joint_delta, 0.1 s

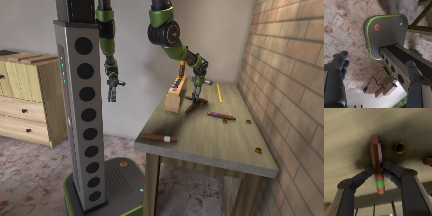R joints -13 9 61 22 -34 147, 540 -89 777, 0 0 -100, -85 -53 0, 14, tips 0 -15 144, 12 16 147, -12 16 147. L joints 61 -3 49 11 -106 17, 139 287 688, -20 -33 -92, -16 -92 36, 126, tips 0 75 145, 12 -74 147, -12 -74 147. Torso joints 771. Base. Camera -302 -886 1181, 54 74 -39, 82 -56 8

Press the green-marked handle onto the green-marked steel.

R500500498501500499486t500528485i500475489m500476489 L500500501500500500500 B500500500
